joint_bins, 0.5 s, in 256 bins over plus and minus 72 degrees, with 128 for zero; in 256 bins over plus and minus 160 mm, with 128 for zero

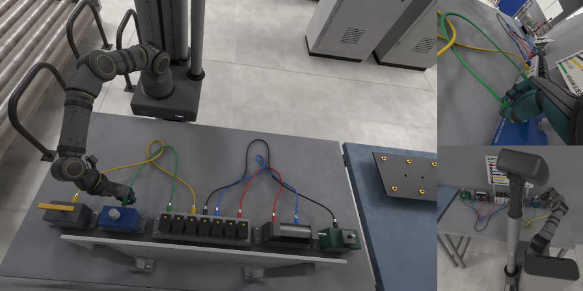R joints 33 59 40 62 4 66 -102, 586 -2 56, 12 0 -99, 2 100 0, 10, tips 13 27 105, 21 50 105, 5 50 105. Torso joints 538. Base. Camera 805 241 825, -52 6 -85, -6 99 11

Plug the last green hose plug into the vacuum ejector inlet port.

128 129 128 127 128 128 128 0 131 133 124 127 125 126 128 126 127 128 128 128 128
